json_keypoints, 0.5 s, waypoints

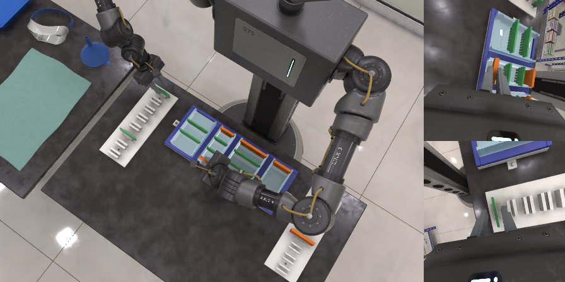R 243 -335 60, 0 43 -90, 100 0 0, 30. L 387 -27 70, -25 -52 -82, -96 2 28, 9. Base. Camera 712 204 1454, -27 -18 -95, -57 82 1
{"right": {"points": [243.0, -387.2, 167.8, 218.2, -335.0, 59.7, 268.1, -335.0, 59.7]}, "left": {"points": [417.3, 35.0, 168.7, 373.2, -26.6, 74.5, 400.6, -27.2, 66.4]}, "base": [0.0, 0.0, 0.000]}

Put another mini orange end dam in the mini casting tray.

{"right": {"points": [243.2, -387.6, 149.6, 218.5, -335.5, 41.5, 268.5, -335.5, 41.6]}, "left": {"points": [419.1, 26.4, 171.1, 379.1, -26.2, 70.5, 398.2, -26.2, 64.8]}}
